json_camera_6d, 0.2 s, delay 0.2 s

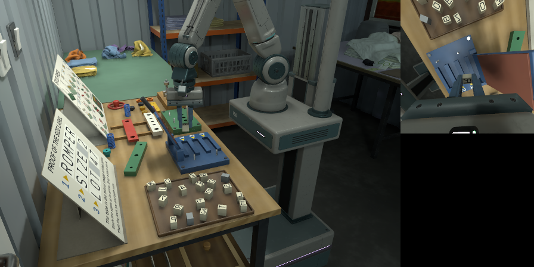R -49 -32 1027, 1 89 45, -100 3 -5, 21. Base. Camera 569, -1 -89 -46
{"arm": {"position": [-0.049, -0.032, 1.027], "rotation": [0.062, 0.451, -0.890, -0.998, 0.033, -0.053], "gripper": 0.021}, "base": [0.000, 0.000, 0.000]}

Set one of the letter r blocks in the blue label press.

{"arm": {"position": [-0.052, 0.001, 1.096], "rotation": [0.342, 0.422, -0.840, -0.940, 0.164, -0.300], "gripper": 0.000}, "base": [0.000, 0.000, 0.000]}
